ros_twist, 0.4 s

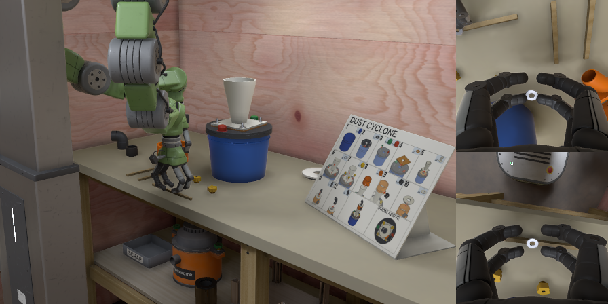R 346 36 17, 0 0 -100, -17 99 0, 25, tips 18 -21 131, 18 20 130, -18 21 130, -18 -21 130. L 474 172 87, 0 0 -100, 21 98 0, 11, tips 18 13 131, 18 -13 131, -18 -15 131, -18 15 131. Base. Camera -667 -1256 594, 67 69 -27, 72 -70 0

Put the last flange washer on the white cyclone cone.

right_twist: {linear: {x: -0.001, y: 0.002, z: -0.030}, angular: {x: 0.00, y: 0.00, z: 0.00}}
right_gripper: {position: 0.025}
right_thumb: {thumb_x: 0.000, thumb_y: 0.000, thumb_z: 0.000}
right_index: {index_x: 0.000, index_y: 0.000, index_z: 0.000}
right_middle: {middle_x: 0.000, middle_y: 0.000, middle_z: 0.000}
right_ring: {ring_x: 0.000, ring_y: 0.000, ring_z: 0.000}
left_twist: {linear: {x: 0.000, y: 0.000, z: 0.000}, angular: {x: 0.00, y: 0.00, z: 0.00}}
left_gripper: {position: 0.011}
left_thumb: {thumb_x: 0.000, thumb_y: 0.000, thumb_z: 0.000}
left_index: {index_x: 0.000, index_y: 0.000, index_z: 0.000}
left_middle: {middle_x: 0.000, middle_y: 0.005, middle_z: -0.002}
left_ring: {ring_x: 0.000, ring_y: -0.005, ring_z: -0.003}
cmd_vel: {linear: {x: 0.000, y: 0.000}, angular: {z: 0.000}}
